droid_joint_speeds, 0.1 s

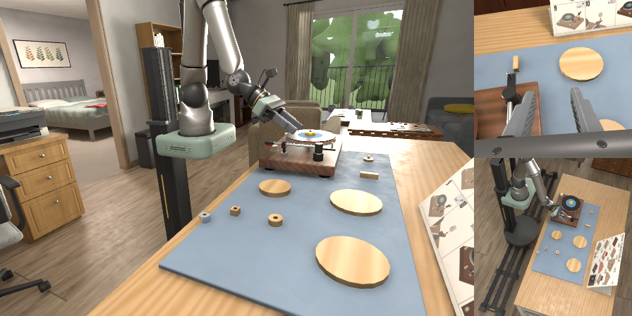R joints 33 14 4 141 142 33 18, 500 -171 173, 82 -7 -56, -8 -100 0, 40. Torso joints 527. Base. Camera 668 -894 343, -42 84 -33, 90 43 -4

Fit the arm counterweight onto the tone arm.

[0.37, 0.01, -0.24, -0.01, -0.42, 0.11, 0.24, 0.61, 0.000, 0.000, 0.000, 0.00]
